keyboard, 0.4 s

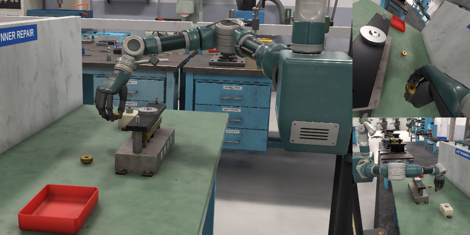R -179 364 1471, 1 100 -1, -58 0 -81, 23, tips 15 28 124, 22 66 125, 4 66 125, -13 61 122, -27 63 110. Base. Camera 450, 1 24 97, 100 -2 0

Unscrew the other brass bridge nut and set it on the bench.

> a14 f29 s1 e29 x15
